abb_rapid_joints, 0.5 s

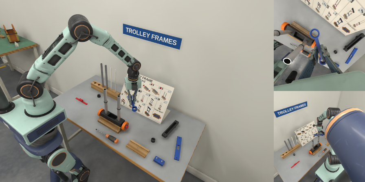R joints 40 39 10 97 -9 44 -75, 469 -289 241, 1 -1 -100, 76 -65 2, 11. Torso joints 436. Base. Camera -261 -759 974, 69 41 -60, 55 -83 6
MoveAbsJ [40.5,39.5,9.8,96.9,-9.4,43.5,-75.3], vmax, fine, tool0;
g_MoveTo 10.6;
Set_torso [436.2];
Set_base [0.0,0.0,0.0];

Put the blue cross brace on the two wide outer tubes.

MoveAbsJ [42.4,22.1,20.6,108.9,-10.7,50.5,-96.6], vmax, fine, tool0;
g_MoveTo 0.0;
Set_base [0.0,0.1,0.0];
